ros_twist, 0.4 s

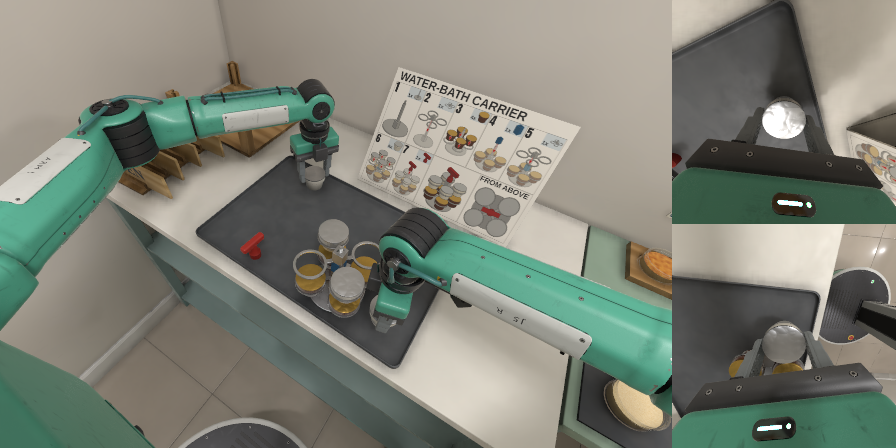R 490 -95 85, 0 0 -100, -97 -25 0, 58. L 744 241 46, 0 0 -100, 85 -53 0, 58. Base. Camera 216 -126 628, 55 30 -77, 54 -84 6

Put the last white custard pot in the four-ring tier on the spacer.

right_twist: {linear: {x: 0.143, y: 0.062, z: 0.190}, angular: {x: 0.00, y: 0.00, z: 0.70}}
right_gripper: {position: 0.053}
left_twist: {linear: {x: 0.000, y: 0.000, z: 0.000}, angular: {x: 0.00, y: 0.00, z: 0.00}}
left_gripper: {position: 0.053}
cmd_vel: {linear: {x: 0.000, y: 0.000}, angular: {z: 0.000}}
